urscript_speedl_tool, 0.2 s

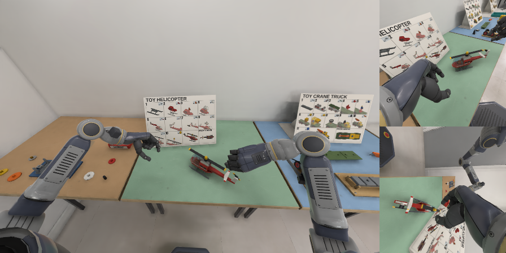R 166 421 291, -35 73 58, -85 0 -52, 21, tips 15 21 124, 15 72 126, 7 43 74, -10 40 66, -21 39 59. L -156 435 339, 44 86 -26, -56 3 -83, 23, tips 16 -20 124, 15 -74 125, 7 -43 74, -10 -40 66, -21 -39 59. Base. Camera 601, 0 64 77, 100 0 0

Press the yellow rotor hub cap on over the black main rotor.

speedl(in_tool([0.011, -0.004, -0.007, 0.00, 0.00, 0.00]), a=5) # right
rq_move(199) # right
set_thumb([0.000, 0.000, 0.000]) # right
set_index([0.000, 0.000, 0.000]) # right
set_middle([0.000, 0.000, 0.000]) # right
set_ring([0.000, 0.000, 0.000]) # right
set_little([0.000, 0.000, 0.000]) # right
speedl(in_tool([0.000, 0.000, 0.000, 0.00, 0.00, 0.00]), a=5) # left
rq_move(193) # left
set_thumb([0.000, 0.000, 0.000]) # left
set_index([0.000, 0.000, 0.000]) # left
set_middle([0.000, 0.000, 0.000]) # left
set_ring([0.000, 0.000, 0.000]) # left
set_little([0.000, 0.000, 0.000]) # left
set_base([0.000, 0.000, 0.00])
